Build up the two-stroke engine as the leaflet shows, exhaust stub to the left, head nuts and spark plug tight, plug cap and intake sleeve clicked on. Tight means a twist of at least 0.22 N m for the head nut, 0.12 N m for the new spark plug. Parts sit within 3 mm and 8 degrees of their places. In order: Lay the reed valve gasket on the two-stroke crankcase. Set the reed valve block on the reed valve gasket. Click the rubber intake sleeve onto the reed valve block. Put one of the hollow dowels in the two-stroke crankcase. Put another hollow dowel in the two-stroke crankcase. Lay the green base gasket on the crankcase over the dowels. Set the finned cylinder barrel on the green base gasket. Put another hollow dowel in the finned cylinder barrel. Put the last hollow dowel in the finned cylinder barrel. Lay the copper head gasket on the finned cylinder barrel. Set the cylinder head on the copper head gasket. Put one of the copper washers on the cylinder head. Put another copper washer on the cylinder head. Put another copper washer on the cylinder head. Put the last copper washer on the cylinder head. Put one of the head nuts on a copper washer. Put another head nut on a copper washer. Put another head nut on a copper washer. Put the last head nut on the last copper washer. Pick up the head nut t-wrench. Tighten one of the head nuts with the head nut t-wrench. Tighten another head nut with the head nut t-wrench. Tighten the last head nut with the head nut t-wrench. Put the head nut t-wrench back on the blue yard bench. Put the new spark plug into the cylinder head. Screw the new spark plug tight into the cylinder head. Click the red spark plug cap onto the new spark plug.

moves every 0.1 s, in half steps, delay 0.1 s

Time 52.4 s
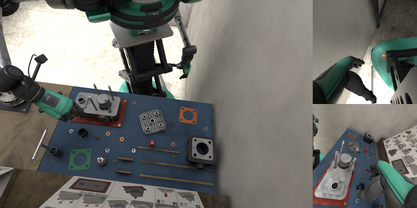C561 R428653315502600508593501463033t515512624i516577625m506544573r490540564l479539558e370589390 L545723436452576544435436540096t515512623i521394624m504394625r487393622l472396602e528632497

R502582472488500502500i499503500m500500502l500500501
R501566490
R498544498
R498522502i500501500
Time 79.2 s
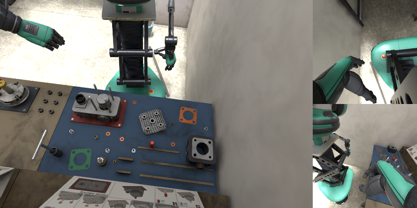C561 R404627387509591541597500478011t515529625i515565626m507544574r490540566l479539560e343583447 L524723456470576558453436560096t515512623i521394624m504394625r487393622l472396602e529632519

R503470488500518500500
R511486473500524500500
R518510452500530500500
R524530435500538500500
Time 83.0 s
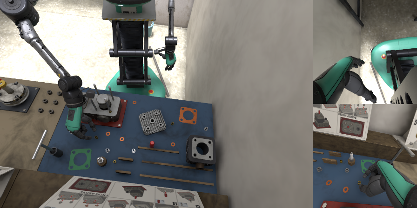C561 R440676306539591485463500407011t515529625i515565626m507544574r490540566l479539560e379604399 L524723456470576558453436560096t515512623i521394624m504394625r487393622l472396602e529632519

R511534495
R502526498
R500514500
hold
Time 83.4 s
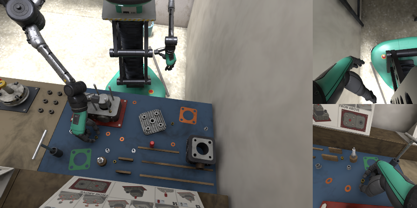C561 R441682305540591485463500407011t515529625i515565626m507544574r490540566l479539560e382607398 L524723456470576558453436560096t515512623i521394624m504394625r487393622l472396602e529632519

hold
Rt500504500i500496500
Rt500506500i500494500
Rt500506500i501494500
Rt500505500i501493500
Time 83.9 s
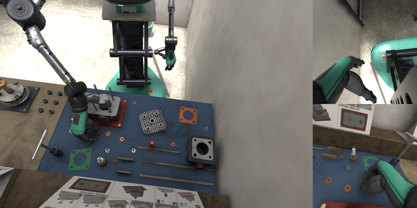C561 R441682305540591485463500407004t515533625i515561626m507544574r490540566l479539560e382608398 L524723456470576558453436560096t515512623i521394624m504394625r487393622l472396602e529632519

Rt500505500i501493500
Rt500502499i500496499
Rt500502499m500500498r500500499l500500499
Rr500500498l500500498
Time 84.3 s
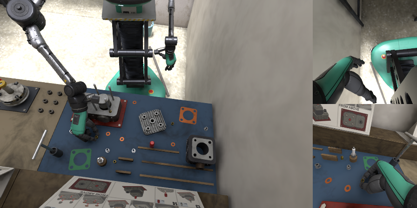C561 R441682305540591485463500407001t515534625i516557626m507544574r490540566l479539560e382607398 L524723456470576558453436560096t515512623i521394624m504394625r487393622l472396602e529632519

Ri500498499m500500498
hold
hold
R500480500
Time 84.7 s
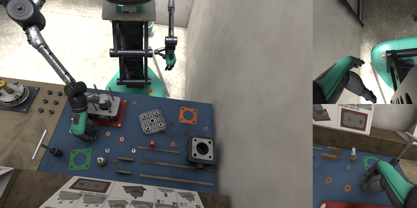C561 R441682305540591485463500407002t515534625i516558626m507544572r490540564l479539558e382608398 L524723456470576558453436560096t515512623i521394624m504394625r487393622l472396602e529632519

R500460500
R500434500e482466500
R502412500e478456499
R500390500500500502500e476448501
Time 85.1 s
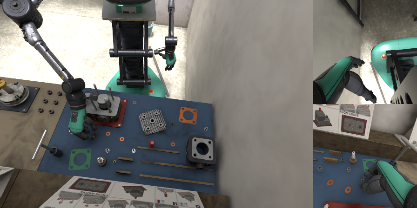C561 R441672305540591484463500407002t515534625i516558626m507544572r490540564l479539558e378601398 L524723456470576558453436560096t515512623i521394624m504394625r487393622l472396602e529632519

R500378502e475448503
R500374512500502500500e473448507
R502386532502506500500e470454512
R503404559502510500500e465460520
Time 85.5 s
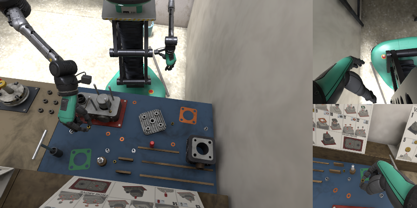C561 R441647307539591483462499408002t515534625i516558626m507544572r490540564l479539558e372591400 L524723456470576558453436560096t515512623i521394624m504394625r487393622l472396602e529632519

R506422583500514500500
R505446607500518500500
R505462620502522500500
R506474614502520500500e479488522
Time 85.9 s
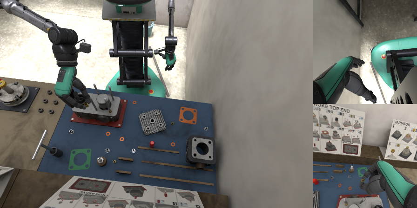C561 R442632326537591479451499413002t515534625i516558626m507544572r490540564l479539558e364587406 L524723456470576558453436560096t515512623i521394624m504394625r487393622l472396602e529632519

R506480596502518500500e482488516
R503494571502514500500e491494509
R504512549502508500500
R501524526502504500500
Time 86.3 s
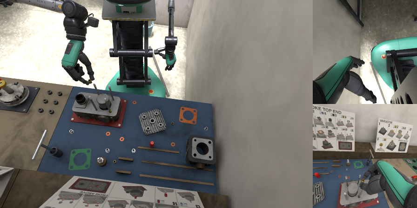C561 R443629344534590474441499419002t515534625i516558626m507544572r490540564l479539558e362585409 L524723456470576558453436560096t515512623i521394624m504394625r487393622l472396602e529632519

R501528510
R500520504
hold
R500500500
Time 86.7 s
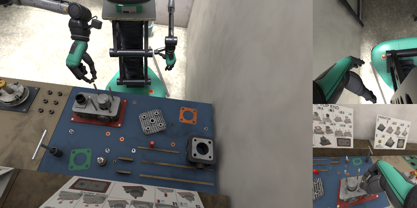C561 R443634347534591475440500420002t515534625i516558626m507544572r490540564l479539558e362587409 L524723456470576558453436560096t515512623i521394624m504394625r487393622l472396602e529632519

hold
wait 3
R500510498
R500518496
R500518496
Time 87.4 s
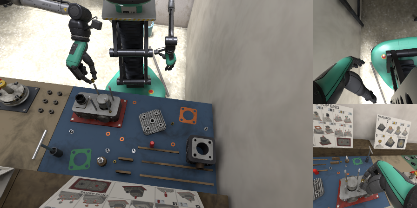C561 R443635346534591475440500420002t515534625i516558626m507544572r490540564l479539558e362588409 L524723456470576558453436560096t515512623i521394624m504394625r487393622l472396602e529632519

R500514498
R500510500
R500506500
hold
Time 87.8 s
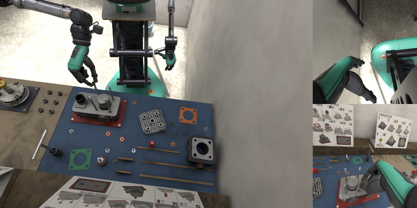C561 R443638346534591475440500420002t515534625i516558626m507544572r490540564l479539558e362589409 L524723456470576558453436560096t515512623i521394624m504394625r487393622l472396602e529632519

R500502500
hold
hold
R500512500
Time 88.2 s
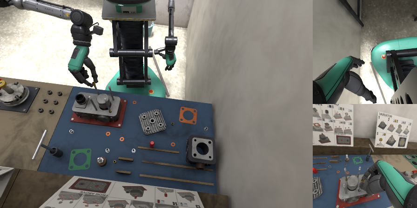C561 R443638346534591475440500420002t515534625i516558626m507544572r490540564l479539558e362589409 L524723456470576558453436560096t515512623i521394624m504394625r487393622l472396602e529632519

R500528500
R500540500
R500542500e504510497
R500546500
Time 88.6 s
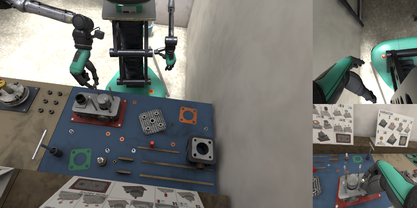C561 R443645346534591475440500420002t515534625i516558626m507544572r490540564l479539558e363592408 L524723456470576558453436560096t515512623i521394624m504394625r487393622l472396602e529632519

R500544500
R500544500
R500544500
R500546500
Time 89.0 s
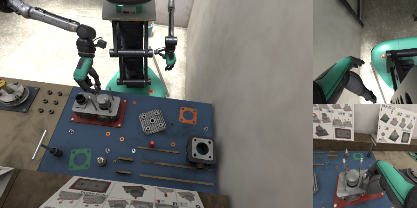C561 R443654346534591475440500420002t515534625i516558626m507544572r490540564l479539558e364595408 L524723456470576558453436560096t515512623i521394624m504394625r487393622l472396602e529632519

R500544500
R500538500
R500530500e506506497
R500516500
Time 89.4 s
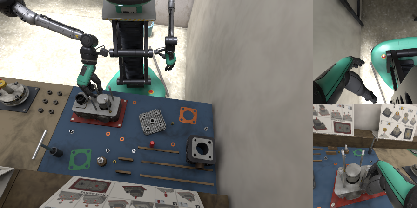C561 R443663346534591475440500420002t515534625i516558626m507544572r490540564l479539558e365599408 L524723456470576558453436560096t515512623i521394624m504394625r487393622l472396602e529632519

R500504500
hold
hold
Rt501502499i500499499m500500499r500500499
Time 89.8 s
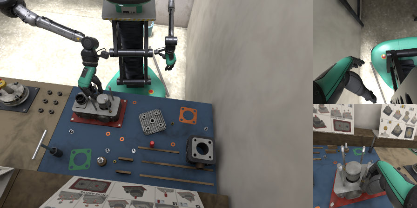C561 R443664346534591475440500420002t515534625i516558626m507544572r490540564l479539558e365599408 L524723456470576558453436560096t515512623i521394624m504394625r487393622l472396602e529632519

Rt500501500i500499500m500500499r500500499
Rt500499500i500501500m500500501r500500501
Rt500498500i500501500m500500501r500500501
Rt500498500i500502500
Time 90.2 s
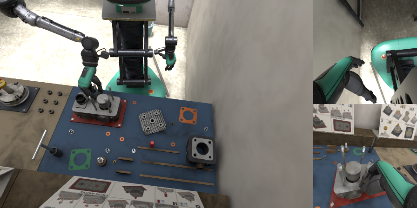C561 R443664346534591475440500420003t515533625i516558626m507544572r490540564l479539558e365599408 L524723456470576558453436560096t515512623i521394624m504394625r487393622l472396602e529632519

Rt500497500i500503500
Rt500495500i499506500l500500501
Rt500496500i499506500m500500501r500500501
Rt500498500l500500501
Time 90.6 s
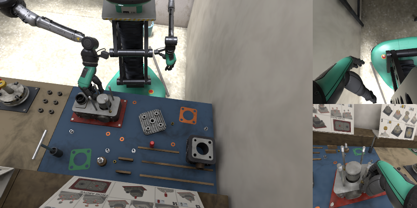C561 R443664346534591475440500420009t515529625i515563626m507544573r490540564l479539558e365599408 L524723456470576558453436560096t515512623i521394624m504394625r487393622l472396602e529632519

Rl500500501
Rm500500501r500500501
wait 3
R500484500
R500466500
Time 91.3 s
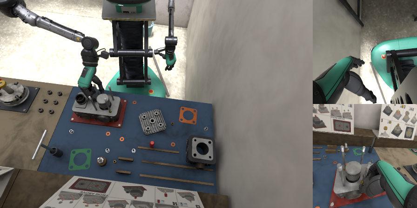C561 R443664346534591475440500420012t515528625i515566626m507544574r490540566l478539559e365598408 L524723456470576558453436560096t515512623i521394624m504394625r487393622l472396602e529632519

R500448500
R500436500
R500430500
R500428498e494468499
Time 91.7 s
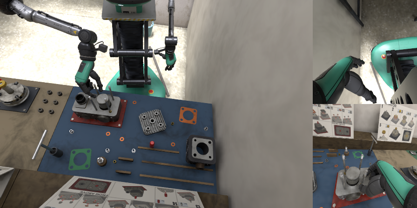C561 R443653346534591475440500420012t515528625i515566626m507544574r490540566l478539559e363594409 L524723456470576558453436560096t515512623i521394624m504394625r487393622l472396602e529632519

R500428500e496466500
R502428500e496470500
R502428500e498472500
R500432500
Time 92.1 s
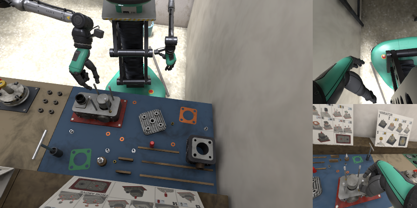C561 R443637346534591475440500420012t515528625i515566626m507544574r490540566l478539559e362587408 L524723456470576558453436560096t515512623i521394624m504394625r487393622l472396602e529632519

R498444498
R500464500
R500482500
hold
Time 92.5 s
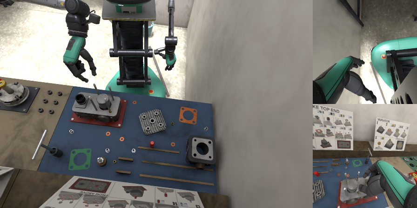C561 R443627346534591475440500420012t515528625i515566626m507544574r490540566l478539559e362585409 L524723456470576558453436560096t515512623i521394624m504394625r487393622l472396602e529632519

hold
hold
B502501502
B509503507
B519505515
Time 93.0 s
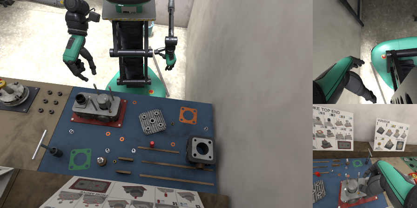C561 R444626345534591475441500419012t515528625i515566626m507544574r490540566l478539559e363585406 L524723456470576557452436560096t515512623i521394624m504394625r487393622l472396602e529632518

B528508522
B534511528
B539513532
B540513533
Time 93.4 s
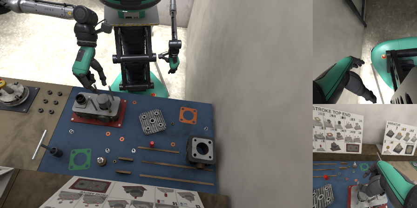C561 R460627329536591478448500415012t515528625i515566626m507544574r490540566l478539559e373585385 L531723446466576555448436556096t515512623i521394624m504394625r487393622l472396602e530632509

B538512531
B533510527
B527508522
B518505515
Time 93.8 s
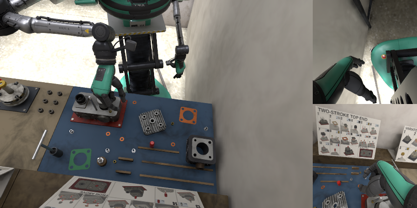C561 R477627314537591481455500411012t515528625i515566626m507544574r490540566l478539559e386585363 L538723437461576552443435551096t515512623i521394624m504394625r487393622l472396602e532632500

hold
R497496506
hold
hold
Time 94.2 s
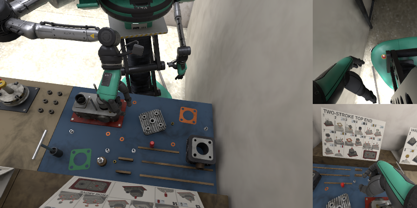C561 R479627313538591481456500410012t515528625i515566626m507544574r490540566l478539559e388585360 L539723436461576552443436551096t515512623i521394624m504394625r487393622l472396602e532632499

hold
hold
hold
hold
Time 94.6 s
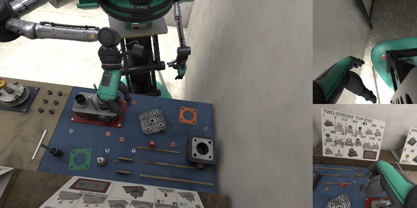C561 R479627313538591481456500410012t515528625i515566626m507544574r490540566l478539559e388585360 L539723436461576552443436551096t515512623i521394624m504394625r487393622l472396602e532632499

hold
Rt500496501i500506501
Rt500484502i499519502
Rt500470501i500531500
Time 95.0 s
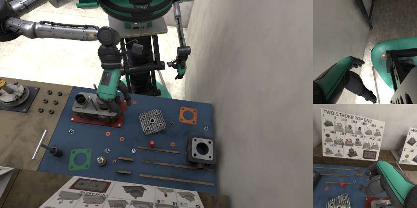C561 R479627313538591481456500410021t515523626i515573627m507544574r490540566l478539559e388585360 L539723436461576552443436551096t515512623i521394624m504394625r487393622l472396602e532632499

Rt500466498i500532497
Rt500476496
Ri501509497
hold
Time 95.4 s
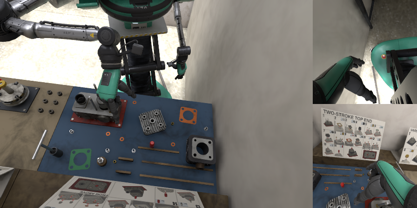C561 R479627313538591481456500410069t515490624i515603625m507544574r490540566l478539559e388585360 L539723436461576552443436551096t515512623i521394624m504394625r487393622l472396602e532632499

hold
hold
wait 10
R500482500500506500500t500508501i499497500
R496468500502512502500t500514501i499491500
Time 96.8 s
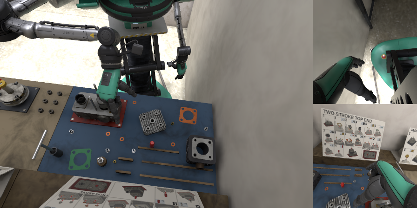C561 R479626313538591481454500411067t515490624i515600626m507544574r490540566l478539559e388584360 L539723436461576552443436551096t515512623i521394624m504394625r487393622l472396602e532632499

R489474495502520502500t501514500i500491500
R479494489504528500500t500512494i500494498
R460524483506540501500t500511487i500492490
R444548477508550503500t501511484i501489483
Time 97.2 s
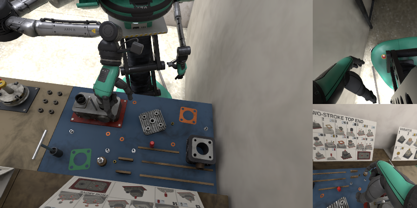C561 R474624311532592476437502422042t515509619i515587623m507544574r490540566l478539559e391584358 L539723436461576552443436551096t515512623i521394624m504394625r487393622l472396602e532632499

R433566471508560503500t501509488i501490484e515518492
R428572467508566503500t500507494i501491491
R422576466510568503500t500503498i501496498
R422576466510568503500t501505499i501496500
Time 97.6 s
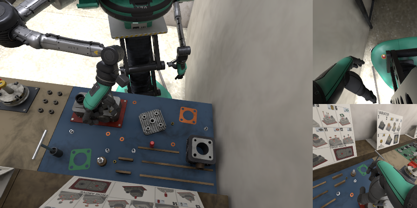C561 R458640304518594470409505459026t516518607i516575608m507544574r490540566l478539559e393589357 L539723436461576552443436551096t515512623i521394624m504394625r487393622l472396602e532632499

R422576464510570503500t500501500i500499500
R424574464510570503500t500501500m500499498r500500499l501500499e526528489
R424574464510568503500t500502500i500498500m500499500r499500500l501500500e530526488
R424574462510568503500t500499500m500500499r500500499e536530488
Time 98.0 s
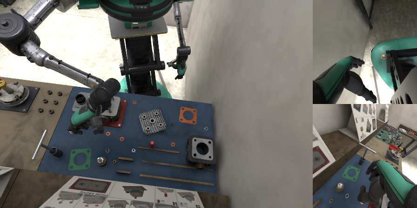C561 R441656296501596472401504510023t516521607i516573608m507543573r490540566l479539559e399596355 L539723436461576552443436551096t515512623i521394624m504394625r487393622l472396602e532632499

R424574464508566503500t500500499m500500501r500500501l500500501e542534489
R428570467508564503500t500501500e550532488
R441564472506554501500t500502500i500499500m500500499r500500499l500500499
R456558478504542500500t500501500m499500500r500501500l501500500
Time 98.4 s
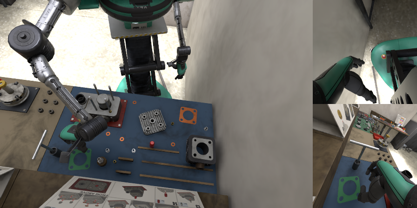C561 R426671289489598481415501553021t516522606i517571608m507543574r490540566l479539559e409603353 L539723436461576552443436551096t515512623i521394624m504394625r487393622l472396602e532632499

R475550487502528500500t500501500l500500501
R491538495502516500500m500500501r500500501l500500501
R498520500500506500500
hold
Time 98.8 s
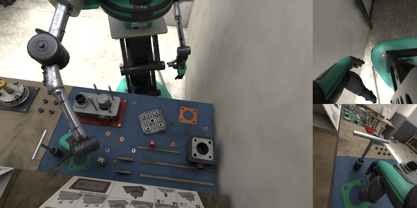C561 R422680288486598485424499565019t516523606i517571608m506543574r490540566l479539560e417607352 L539723436461576552443436551096t515512623i521394624m504394625r487393622l472396602e532632499

hold
hold
hold
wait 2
R500500500
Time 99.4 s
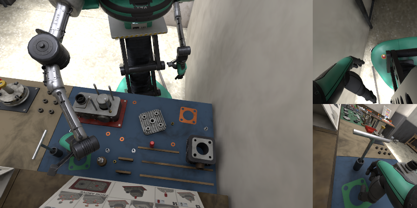C561 R422680288486598484424500565019t516523606i517571608m506543574r490540566l479539560e417607352 L539723436461576552443436551096t515512623i521394624m504394625r487393622l472396602e532632499

R500502500
R500516502
R498528504
R496534503
R498530504
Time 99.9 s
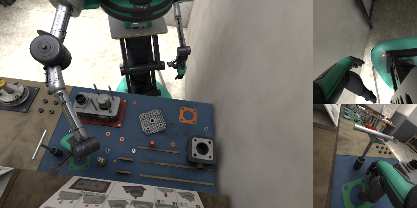C561 R422684288486598485424500565019t516523606i517571608m506543574r490540566l479539560e419609352 L539723436461576552443436551096t515512623i521394624m504394625r487393622l472396602e532632499

R500518502
hold
hold
hold
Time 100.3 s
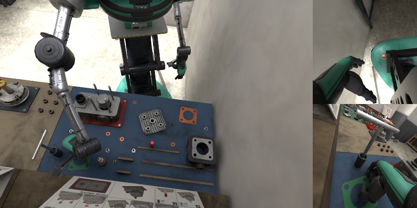C561 R422687289486598484424500565019t516523606i517571608m506543574r490540566l479539560e420610352 L539723436461576552443436551096t515512623i521394624m504394625r487393622l472396602e532632499

hold
hold
R502500498
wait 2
Rt501500500
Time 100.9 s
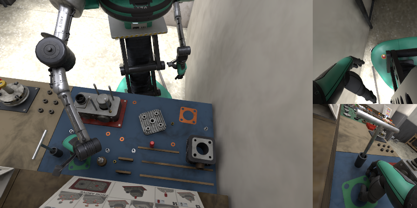C561 R422687288486598484424500565019t517523606i517571608m506543574r490540566l479539560e420610352 L539723436461576552443436551096t515512623i521394624m504394625r487393622l472396602e532632499

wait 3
R500502500
R500504500
Rt500505500i500495500
hold
Ri501495500
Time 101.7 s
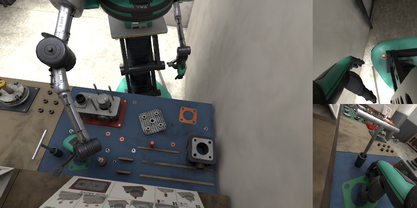C561 R422687288486598484424500565017t517524606i517568608m506543574r490540566l479539560e421610352 L539723436461576552443436551096t515512623i521394624m504394625r487393622l472396602e532632499

Ri501495500
Rt500500501i500499500
Rt499500500i500498499m500500499r500500499l500500499
Rt500503499i501496498m500500497r500500497l500500497
Rl501500497
Rt500505499i501494498m500500497r500500497
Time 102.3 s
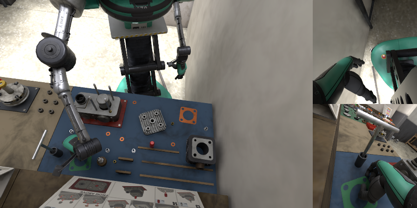C561 R422687288487598484424500565014t518526606i518566608m506543572r490540565l479539558e421610352 L539723436461576552443436551096t515512623i521394624m504394625r487393622l472396602e532632499

Rm500500497r500500497l501501497
Rm500500497
Rt500504498m500500497r500500497l500500498
Rm500500497r500500497l500500498
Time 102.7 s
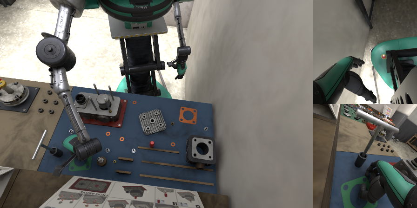C561 R422687288487598484424500565014t518526607i518566608m506544568r491540561l479540555e421610352 L539723436461576552443436551096t515512623i521394624m504394625r487393622l472396602e532632499

R498500500
Rm500500497r500501497l500501498
Ri501495498
R498498500t500503499m500501498r499501499l500501499
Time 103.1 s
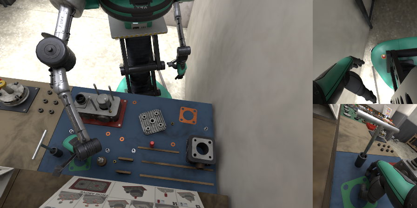C561 R422687288486598484424500565014t518526607i518566608m506544565r491541558l479540553e421610352 L539723436461576552443436551096t515512623i521394624m504394625r487393622l472396602e532632499

R498488500t499501499i500496499m500501501r499501500
R500474500m500500502r499501502l500500501
R503460504500492500500m500500503l500499502
R507448509500480500500t500502499i501496498r500500502
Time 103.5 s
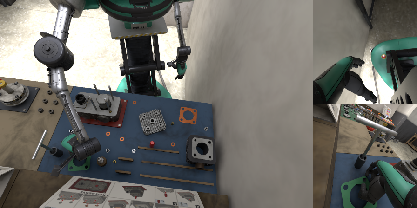C561 R422684288486598484424500564014t517526607i517566609m506544566r490542558l478541553e417608352 L539723436461576552443436551096t515512623i521394624m504394625r487393622l472396602e532632499

R508440513500466500500
R514436520500452500500
R517434524500442500500t500503498
R519430525500436500500i501495498m500500499r500501499l501501500e429456521
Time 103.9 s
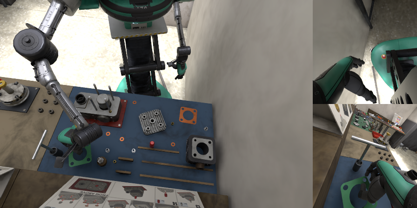C561 R425671291491598480408500540014t518526607i518566608m506544567r490541560l478540554e401602356 L539723436461576552443436551096t515512623i521394624m504394625r487393622l472396602e532632499

R521426525502434500500t500504498m500500498r500501498l501501499e434454524
R523426527502432500500i501494498m500500497l500501498e438458530
R523426527502432498500r500501498e441462535
R521424527502432498500m500501498r500501498l500501498e443464539
